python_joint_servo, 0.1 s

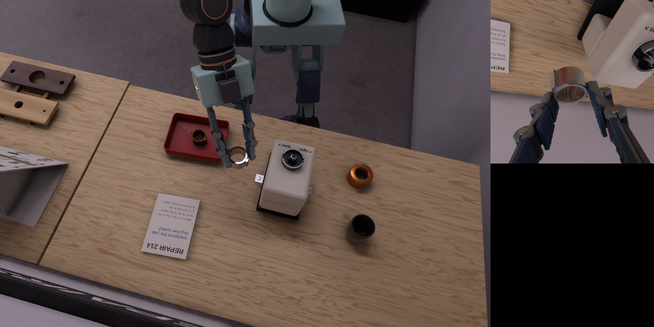R joints 19 14 -12 109 43 41 -79, 552 -165 220, 53 17 -83, -32 95 -1, 40. Torso joints 279. Base. Camera 854 -179 820, -42 4 -91, 4 100 3
arm.servo_j([0.337, 0.242, -0.206, 1.910, 0.758, 0.723, -1.375])
arm.gripper.move(0.040)
torso.move(0.279)
base.move(0.000, 0.000, 0.000)

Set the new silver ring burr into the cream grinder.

arm.servo_j([0.301, 0.194, -0.161, 1.937, 0.739, 0.769, -1.406])
arm.gripper.move(0.030)
